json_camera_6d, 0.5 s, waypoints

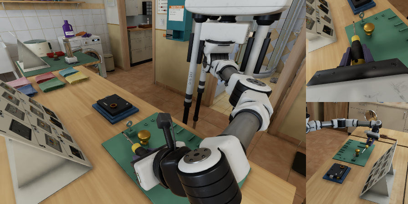R -24 141 399, -42 18 89, 84 -29 46, 33. Base. Camera 435, -1 -85 -52
{"arm": {"position": [-0.024, 0.141, 0.399], "rotation": [-0.336, -0.942, 0.027, 0.841, -0.287, 0.458], "gripper": 0.033}, "base": [0.000, 0.000, 0.000]}

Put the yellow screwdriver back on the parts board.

{"arm": {"position": [-0.021, 0.203, 0.424], "rotation": [-0.348, -0.925, -0.151, 0.724, -0.368, 0.583], "gripper": 0.000}, "base": [0.000, 0.000, 0.000]}
